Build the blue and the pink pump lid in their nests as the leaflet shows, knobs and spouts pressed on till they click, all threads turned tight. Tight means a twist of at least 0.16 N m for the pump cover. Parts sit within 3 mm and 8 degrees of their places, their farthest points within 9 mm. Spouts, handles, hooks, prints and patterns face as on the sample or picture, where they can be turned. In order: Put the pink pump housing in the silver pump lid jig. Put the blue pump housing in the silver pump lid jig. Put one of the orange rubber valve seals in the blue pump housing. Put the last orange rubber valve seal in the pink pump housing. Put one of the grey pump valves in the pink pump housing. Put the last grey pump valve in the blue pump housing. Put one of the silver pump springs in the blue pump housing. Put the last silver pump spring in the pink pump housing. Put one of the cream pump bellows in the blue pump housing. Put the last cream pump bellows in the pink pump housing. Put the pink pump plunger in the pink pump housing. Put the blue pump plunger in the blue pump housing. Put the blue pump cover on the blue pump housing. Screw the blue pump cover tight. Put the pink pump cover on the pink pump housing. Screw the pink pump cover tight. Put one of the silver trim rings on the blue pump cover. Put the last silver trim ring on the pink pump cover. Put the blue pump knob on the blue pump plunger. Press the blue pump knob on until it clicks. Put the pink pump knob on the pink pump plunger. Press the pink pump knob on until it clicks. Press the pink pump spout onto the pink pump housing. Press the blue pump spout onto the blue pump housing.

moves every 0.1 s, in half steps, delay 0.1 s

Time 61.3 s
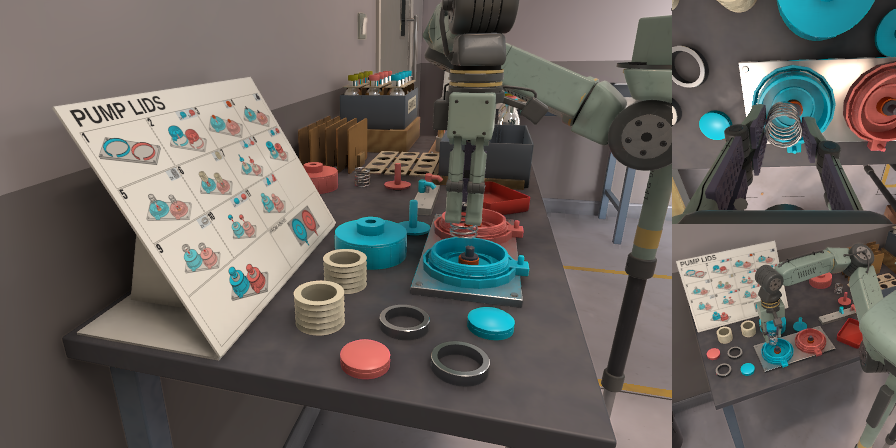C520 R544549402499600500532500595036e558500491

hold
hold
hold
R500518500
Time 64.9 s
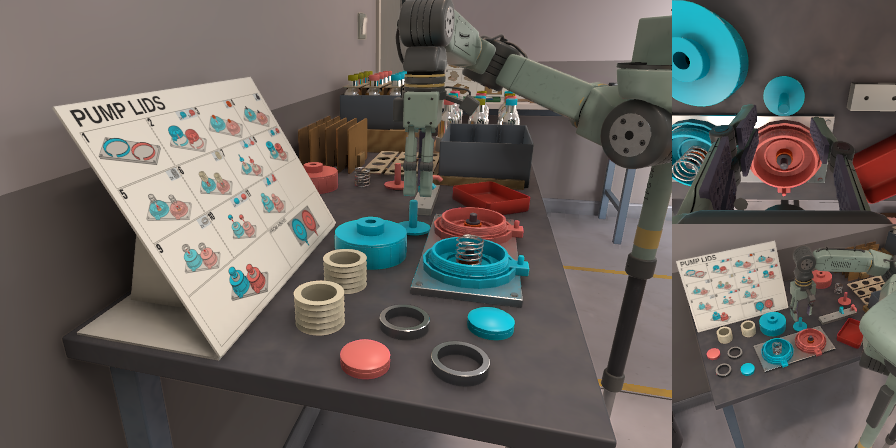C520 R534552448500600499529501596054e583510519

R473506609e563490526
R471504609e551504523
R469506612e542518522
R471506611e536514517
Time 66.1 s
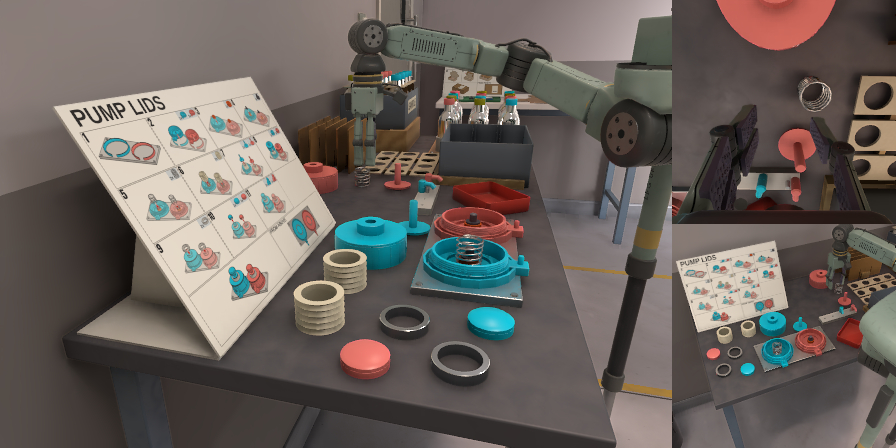C520 R516556515500600499529501596054e604512529

R486514546
R492510521
hold
hold
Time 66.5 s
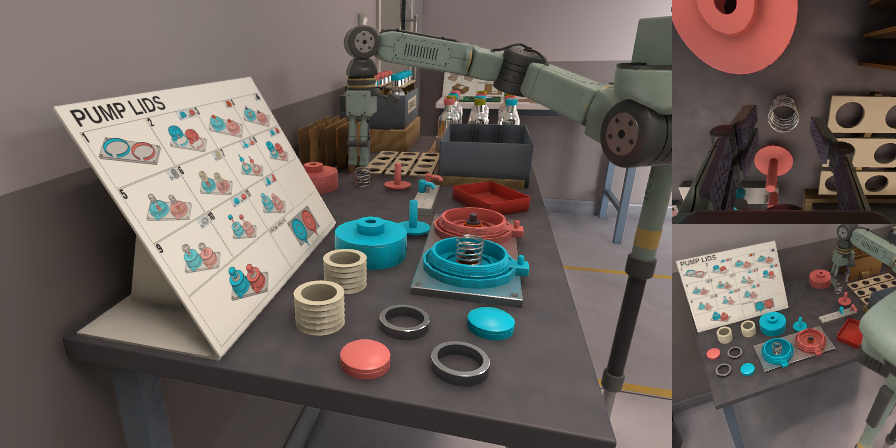C520 R514558524500600500529500596054e603515529

hold
R502516498
R502532498
R502538498e502512504
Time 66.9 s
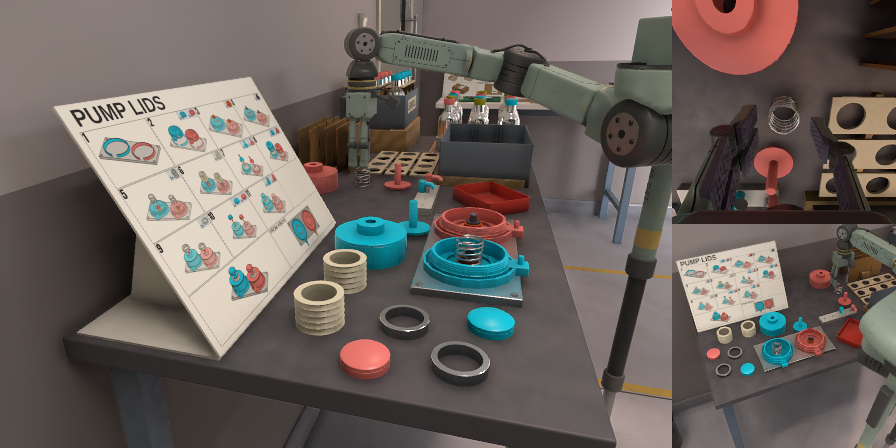C520 R514560524500600500529500596054e603515529

R500534498
R500518500
hold
R500500500
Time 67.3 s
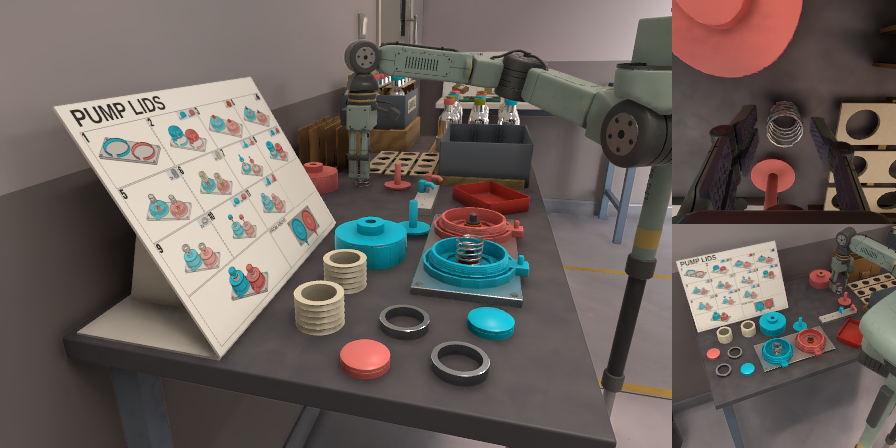C520 R514566523500600500529500596054e604518530

R500500500500500500480
hold
hold
hold
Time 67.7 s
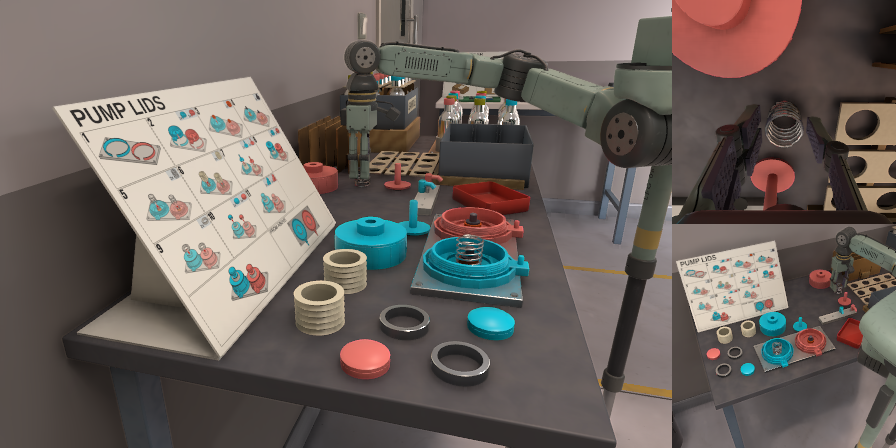C520 R514566523500600500529500596043e604518530

hold
hold
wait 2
R500478498
R501458494
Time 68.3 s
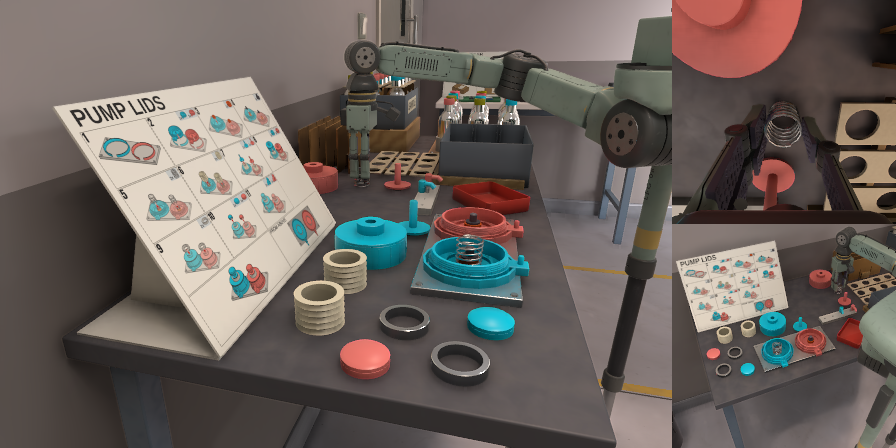C520 R514566523500600500529500596036e604518530

R508444481
R519450466
R529464443e516474498
R539480424e526478501
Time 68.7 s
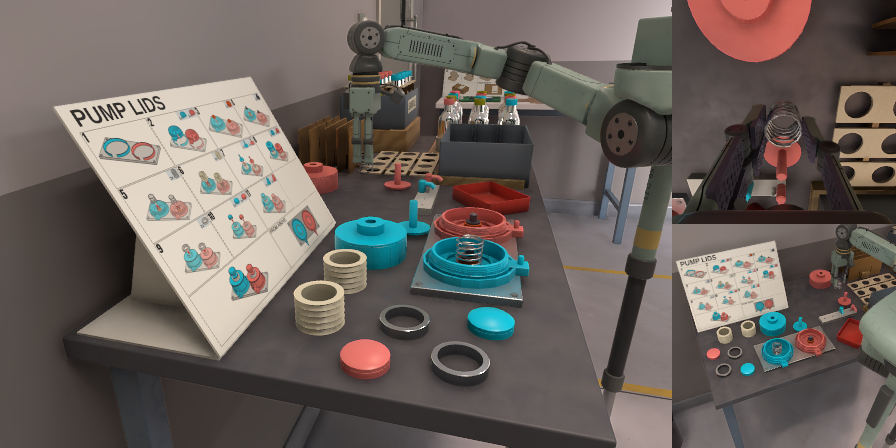C520 R517555518500600500529500596036e604514529

R545488409e524484502
R547492405e520490502
R549494403e512488499
R548494401e510488499
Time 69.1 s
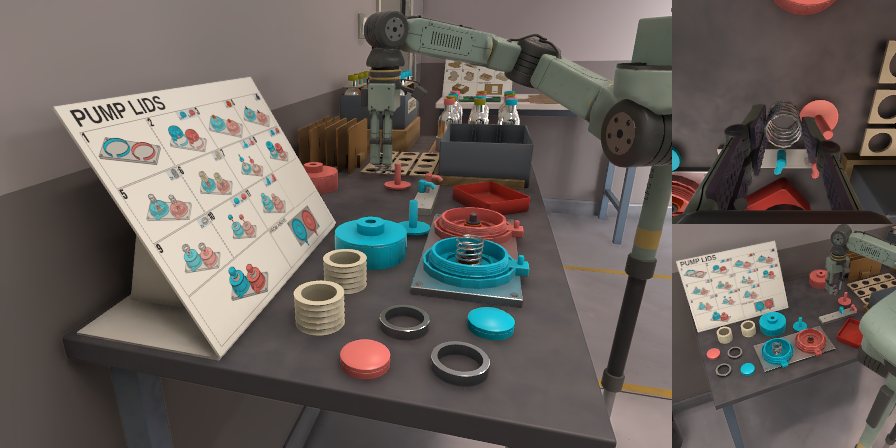C520 R526553500499600501529499596036e609510530

R548492401e504484496
R548492401e499482494
R549492403e493482493
R548494401e487478489
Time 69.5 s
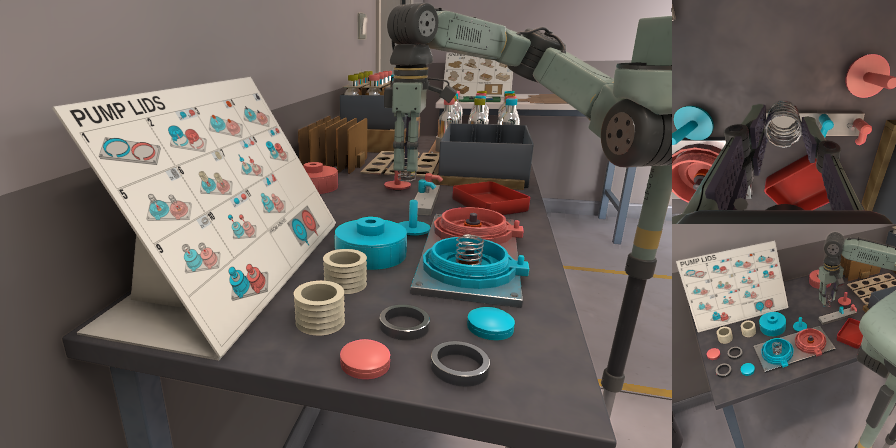C520 R536551480499600501529499596036e611506529

R548494401e483474486
R548492401e476472482
R548492401e470470481
R547492403e454488482
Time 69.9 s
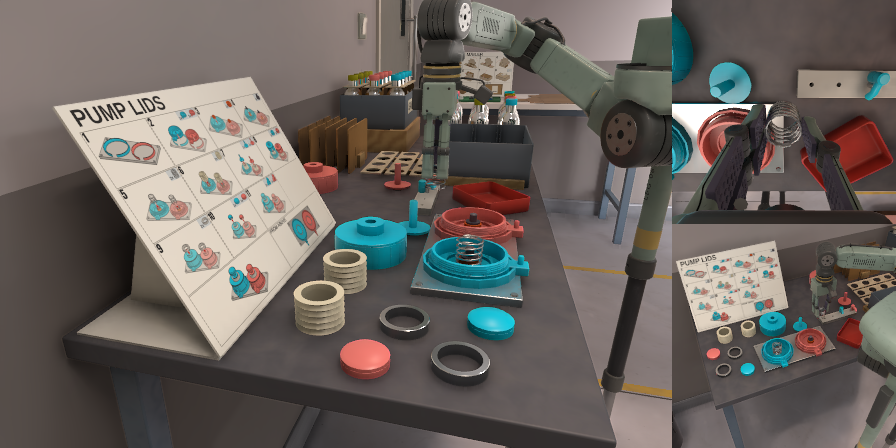C520 R546550459499600501529499596036e607501526

R544494411e444502483
R538498420e448498479
R528504439e462492482
R520510458e467506487
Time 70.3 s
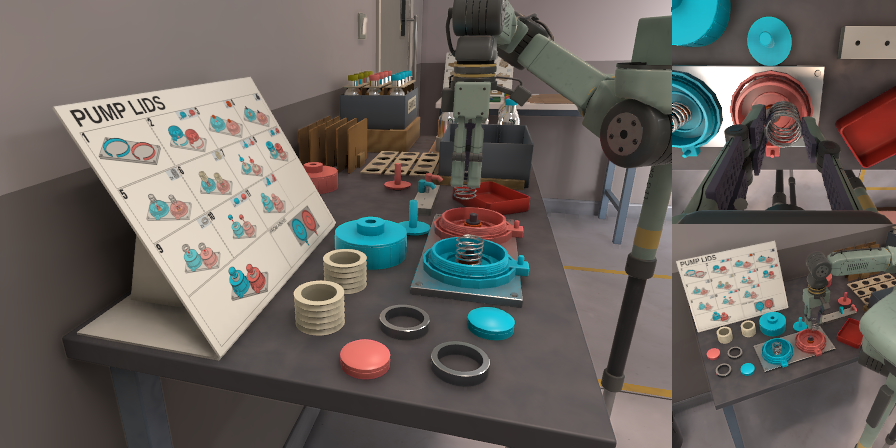C520 R555549442500600501529499596036e598498522

R510508479e476514496
hold
hold
hold
